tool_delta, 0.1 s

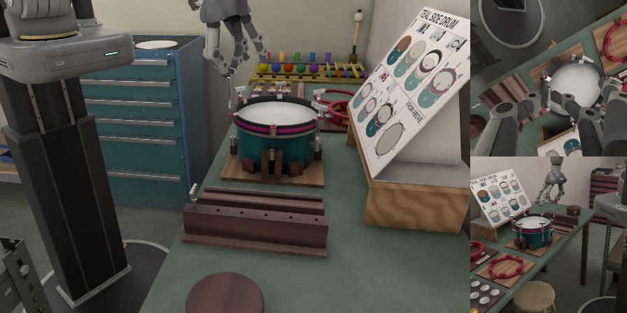R -18 197 834, 7 99 8, 66 -10 74, 2, tips 0 -13 175, 30 96 176, 0 11 177, -30 98 175. Base. Camera 468, -1 47 88, 100 2 0

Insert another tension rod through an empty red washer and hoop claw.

R500499507500500500498t500513494i500500500m500480490r500500500 B500500500
